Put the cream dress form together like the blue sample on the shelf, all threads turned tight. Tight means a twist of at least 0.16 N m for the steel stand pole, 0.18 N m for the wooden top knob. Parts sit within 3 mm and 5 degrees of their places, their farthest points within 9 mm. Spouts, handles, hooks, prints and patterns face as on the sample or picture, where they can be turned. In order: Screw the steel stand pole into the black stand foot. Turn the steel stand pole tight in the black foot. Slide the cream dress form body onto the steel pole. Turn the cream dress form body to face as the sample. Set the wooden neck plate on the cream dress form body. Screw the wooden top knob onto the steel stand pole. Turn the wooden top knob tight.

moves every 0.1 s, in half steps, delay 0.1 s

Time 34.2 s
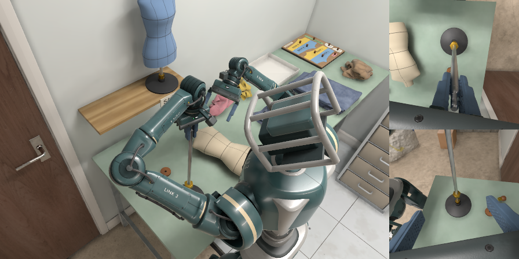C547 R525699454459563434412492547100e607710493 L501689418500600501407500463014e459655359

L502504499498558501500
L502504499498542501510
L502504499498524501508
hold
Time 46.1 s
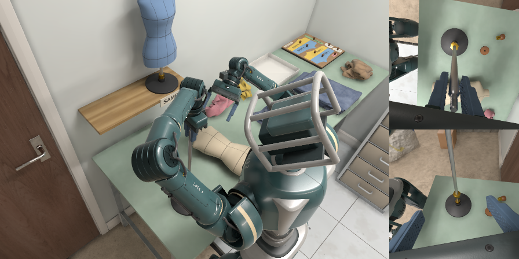C547 R525699454459563434412492547100e607710493 L501690418500600500439500579016e481627346

hold
hold
hold
L500500500500544500500
L500500500499588498500
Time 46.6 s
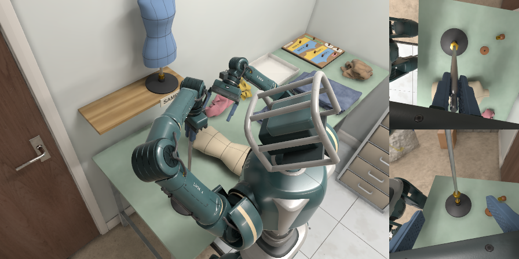C547 R525699454459563434412492547100e607710493 L501690418500600500441500581014e481627346

L500502500499608498500
L500502500499608498500
L500502500499608498500
L500504500499608498500e473530513
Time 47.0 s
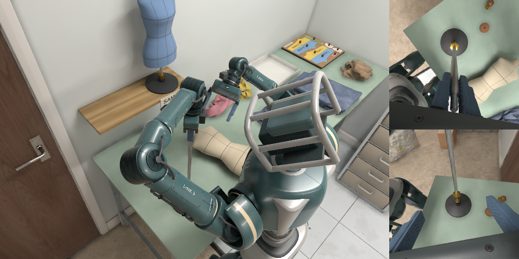C547 R525699454459563434412491547100e607710493 L501690418500600501515499599014e473633348

L500504500499608498500
L502504499497608499500
L502504499497608499500
L500506500497608499500e479530515
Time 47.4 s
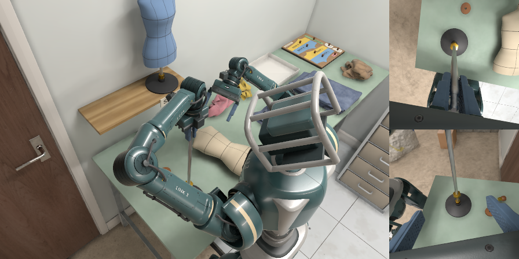C547 R525699454459563434412492547100e607710493 L501690418500600501580500559014e468640351

L499506498497608499500
L499506498497608499500
L500506500497608499500e485528518
L500506500497608499500
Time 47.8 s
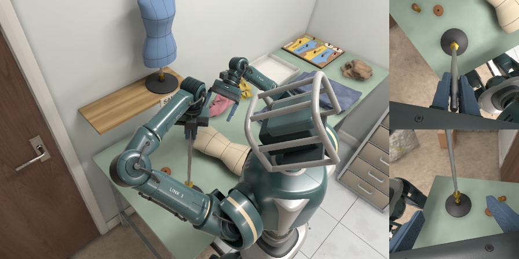C547 R525699454459563434412491547100e607710493 L501690418500600501599500485014e463647354

L499506498497610499500
L499506498497610499500
L500506500498608501500e489526518
L500506500498608501500
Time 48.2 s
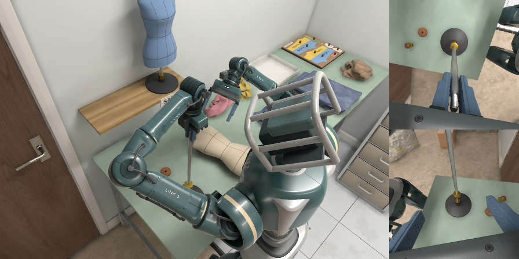C547 R525699454459563434412491547100e607710493 L501690418500600501551501414014e460654358

L500506500498608501500e498508508
L500506500498608501500e499502503
L500506500498608501500e502496499
L500506500498608501500e500502504
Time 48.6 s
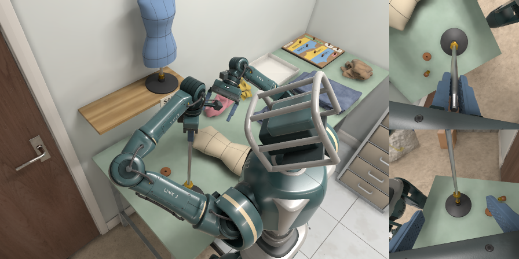C547 R525699454459563434412491547100e607710493 L501690418500600501475501403014e459655359

L500506500498600501500e503496501
L500506500498590501500e501500502
L500506500498578501500e499504503
L500506500498568501500e502496499
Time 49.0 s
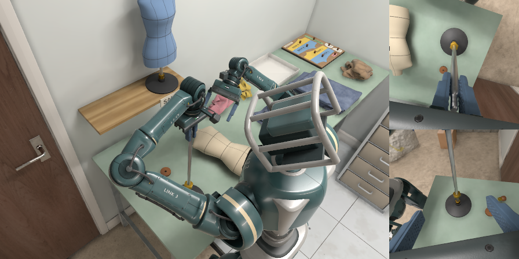C547 R525699454459563434412491547100e607710493 L501690418500600501425501434014e459655359

L500506500498558501500
L500506500498548501500e499502503
L500506500498538501500
L500504500498526501500
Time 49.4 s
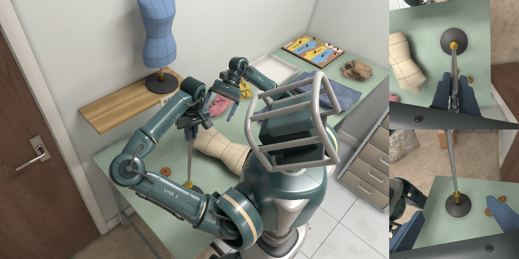C547 R525699454459563434412491547100e607710493 L501690418500600501405500468014e459655359

L500504500498514501500
hold
hold
L500504500498502501514
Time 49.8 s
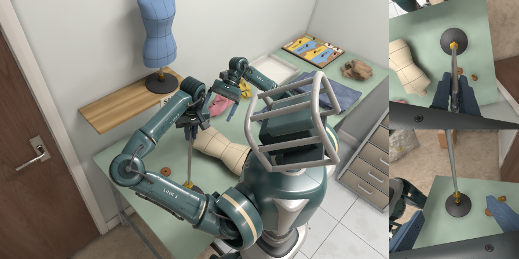C547 R525699454459563434412491547100e607710493 L501690418500600501403500476014e459656359

hold
hold
hold
hold
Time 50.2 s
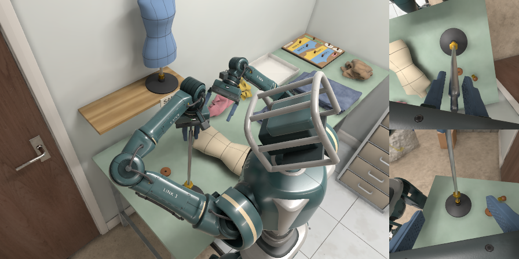C547 R525699454459563434412492547100e607710493 L501691418500600500403500477028e459656360

hold
R498504508501504497500 L500490500e504488495
R497508518500508493476 L500476500e509478492
R495512531497512488500 L500456500500498500500e516466491
R492518542497518483500 L498440497500496500500e523454484
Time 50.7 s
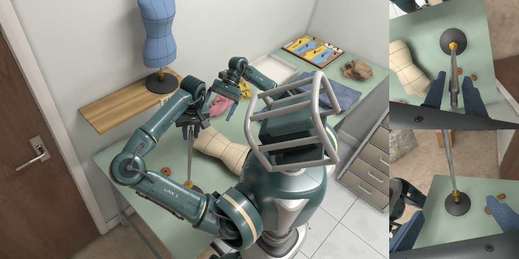C547 R524700457459565436414495550092e607709493 L501687418500600500403500476028e461652358

R489524553497524479500 L489428493503484501500e526448469
R489528560498528476500 L479428484508470502540e527448454
R489530564497530474500 L463436473512450505540e517462437
R489534564497532474500 L448448463517432506540e506480427
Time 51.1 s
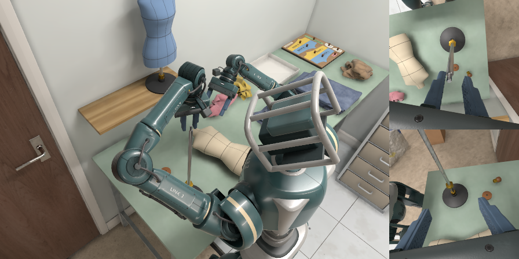C547 R522706468459570441424509564076e608707494 L498673416498600504408500461032e466642349

R487538561498532476500 L437460456521418504540e500496417
R487542561498532476500 L430470451524410502540e497504411
R488546558499532478500 L428476447528408500540e496514410
R490546554497534479500 L428484447529408497537e495524412
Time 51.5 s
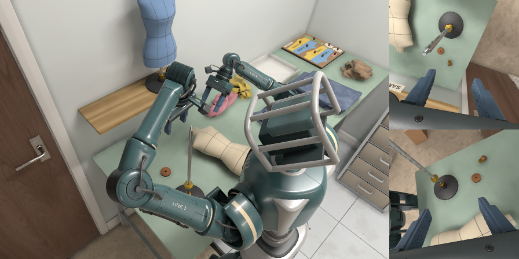C547 R520713480460575448441522578076e607706494 L486665407492599515439507421063e466642336

R490552550497534479500 L429494449531410494500e495536415
R490554547497534479500 L430506451533410490500e494546418
R491558544498534480500 L432522451537412488500e495558420
R494560541499534482500 L436534454538412485500e494568422
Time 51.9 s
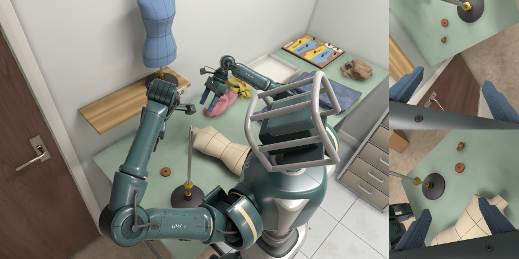C547 R517725492460581457470533589076e606707494 L469664395481594530510532406100e464652313

R493562536499536482500 L442548460540414481500e495578429
R494564534499536482500 L449560465542416478500
R493566532497536483500 L458572471545418474500
R494566529498536485500 L463576476546420471500
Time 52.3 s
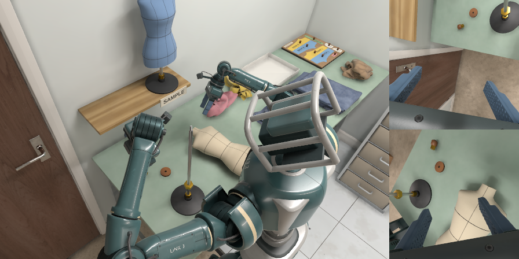C547 R516739500462586466498536593076e605710493 L458675387472586543565550443100e464671299

R497568527498538485500 L467580480548424467500
R498568524498538485500 L472582484550426466500
R498568524499538487500 L475584485551428464500
R497568523500536488500 L479582487552430463500
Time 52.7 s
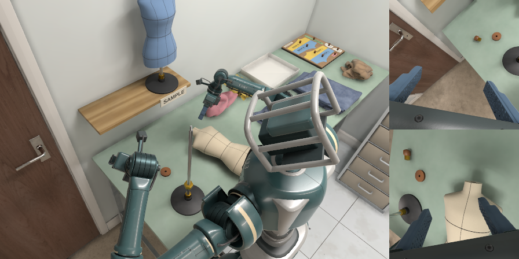C547 R515753505463589474527537589076e605714492 L451693383464576554592540505100e469693288

R497560518499532491500 L481572488549440465500
R496550514499528491500 L485562490542450469500
R500536512499520494500 L490544494530464476500
R500524507500514496500 L494530497519478484500
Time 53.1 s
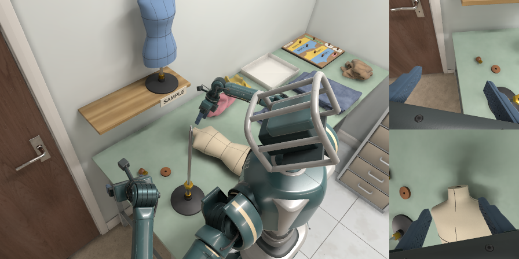C547 R514764508464592481547535581076e604717491 L447706380458567561587511548100e478706282

R500512504 L497514499509490492500
hold
hold
hold
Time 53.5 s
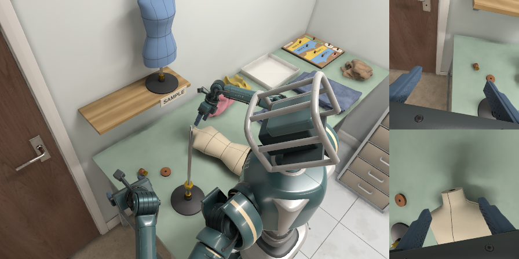C547 R514767509465592483553534578076e603717491 L446710380457564563582499557100e482709280

R496508498
R492520493
R485538490498500501500
R480550489499500503500
R479558487
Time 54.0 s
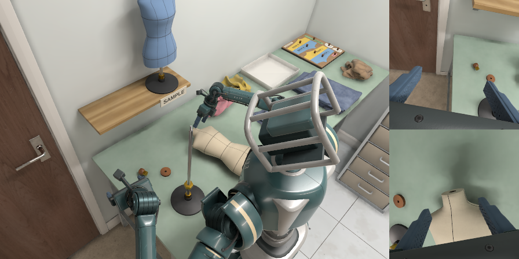C547 R513771508465592483553534578076e602719490 L446710380457564563582500557100e482709280

R479558487
R481548490
R486536492
R491522496
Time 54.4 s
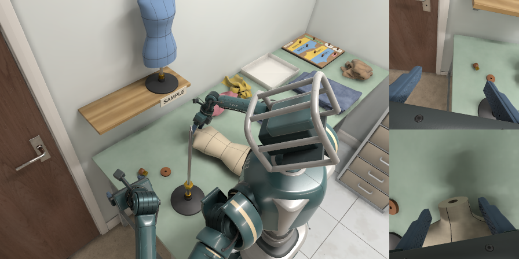C547 R508784505464592483552535578076e596725487 L446710380457565563582500557100e482709280

R496514498
R497506499
hold
hold
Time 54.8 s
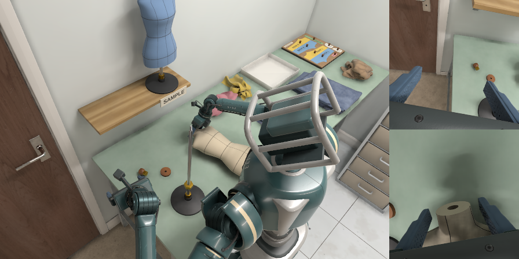C547 R507786505464592483552535578076e596725486 L446710380457564563582500557100e482709280

R500500500500500500460
R500500500500500500460
R500500500500500500460
R500500500498500501460
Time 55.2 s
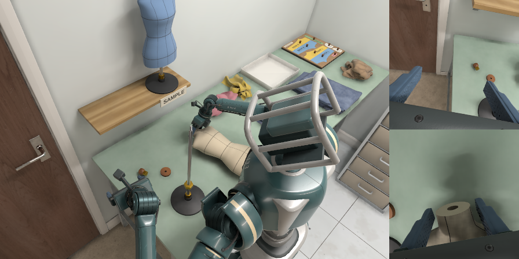C547 R507787505464592483552535578062e596725486 L446710380457564563582500557100e482709280

R500500500498500501460
R500500500500500500490
R500500500500500500490
R500500500500500500490
hold
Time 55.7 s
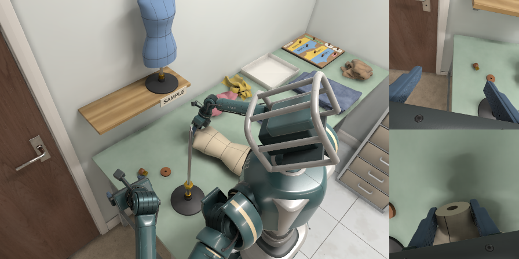C547 R507787505464592482552536578051e596725486 L446710380457564563582500557100e482709280

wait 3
R497486490503498505500
R493470481506494510500
R490444467510488517500
R487422454514482524500
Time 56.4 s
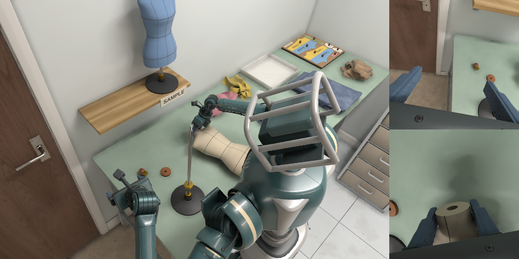C547 R506784503461591484549536579051e598725487 L446710380457565563582500557100e482709280

R487402443518478531500
R491392436518474536500
R498388434518472538500
R508390435515470542500
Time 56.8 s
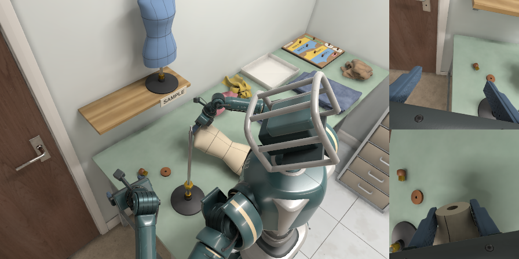C547 R504762490442580487526533591051e612722489 L446710380457564563582500557100e482709280

R519392438515470545500
R530396443513468546500
R541402451511468547500
R551410461508466549500
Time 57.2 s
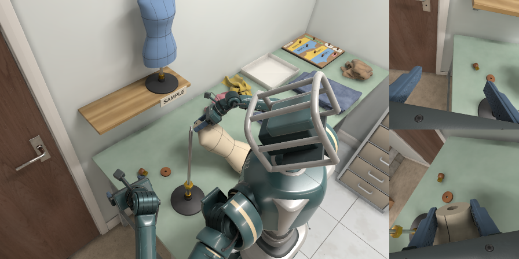C547 R508742479425563481500528596051e624720489 L446710380457564563582500557100e482709280

R559420475506466550500
R567430491502468552500
R573438506501468553500
R576442523501470553500
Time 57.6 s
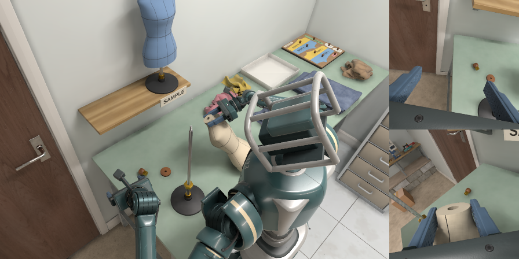C547 R521726473413535464470520593051e642717484 L446710380457564563582500557100e482709280

R579438540499474554500
R580432550495478551500e516540468
R571418551493482543500e499530482
R558406545492486535500
